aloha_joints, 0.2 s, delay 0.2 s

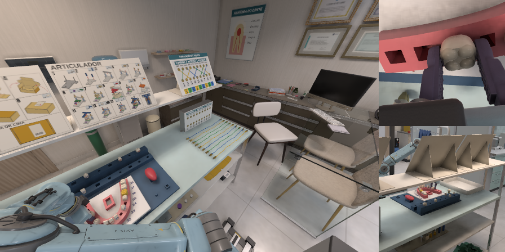R joints -66 51 -46 99 17 58 69, 494 284 66, 4 -18 -98, -97 -24 1, 31. Torso joints 510. Base. Camera 4 124 697, 61 -57 -56, -68 -73 0
[-1.159, 0.888, -0.809, 1.730, 0.299, 1.011, 1.202, 0.43, 0.510, 0.000, 0.000, 0.000]

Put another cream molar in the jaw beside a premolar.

[-1.159, 0.889, -0.808, 1.730, 0.299, 1.010, 1.202, 0.64, 0.510, 0.000, 0.000, 0.000]
